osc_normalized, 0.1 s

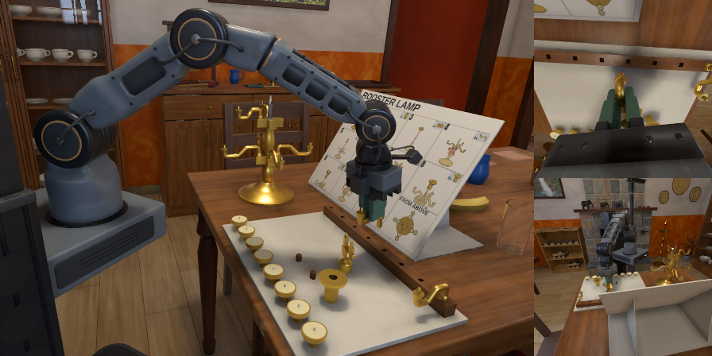R 318 -534 889, 14 -9 -99, -45 -89 1, 11. Base. Camera -407 -669 1211, 83 44 -35, 48 -88 4

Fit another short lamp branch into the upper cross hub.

[0.061, 0.117, 0.068, 0.004, 0.006, 0.111, 0.99, 0.000, 0.000, 0.000]
